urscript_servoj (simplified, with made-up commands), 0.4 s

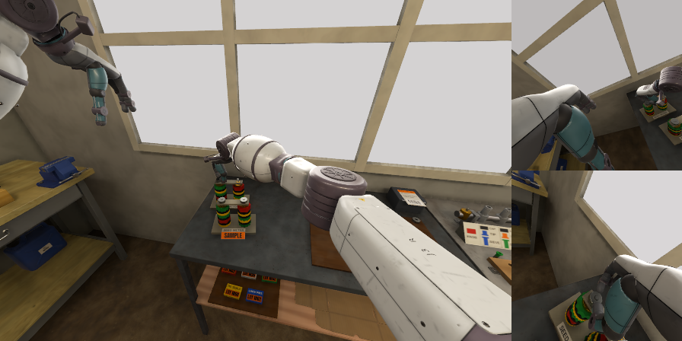R joints 97 -6 -85 42 69 -51 19, 913 260 149, 0 0 -100, 83 55 0, 10, tips 23 36 134, 27 79 136, 9 55 88. L joints 93 63 -36 102 66 -104 34, 669 461 530, 0 0 -100, -99 -17 0, 119, tips 22 14 152, 30 -130 154, 6 -130 154. Torso joints 524. Base. Camera 172 9 662, 85 9 -52, 10 -99 0
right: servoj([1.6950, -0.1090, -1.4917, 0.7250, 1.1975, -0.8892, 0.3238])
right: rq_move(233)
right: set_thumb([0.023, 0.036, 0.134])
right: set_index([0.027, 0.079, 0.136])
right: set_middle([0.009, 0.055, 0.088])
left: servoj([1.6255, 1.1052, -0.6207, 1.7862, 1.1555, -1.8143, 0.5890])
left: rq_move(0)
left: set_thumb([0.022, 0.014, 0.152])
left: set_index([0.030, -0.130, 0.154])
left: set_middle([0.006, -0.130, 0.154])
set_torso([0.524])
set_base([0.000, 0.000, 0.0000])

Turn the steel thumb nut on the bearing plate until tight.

right: servoj([1.6946, -0.1087, -1.4923, 0.7268, 1.1969, -0.8895, 0.3253])
right: rq_move(224)
right: set_thumb([0.021, 0.033, 0.133])
right: set_index([0.030, 0.083, 0.136])
right: set_middle([0.009, 0.055, 0.087])
set_base([0.000, 0.000, 0.0006])
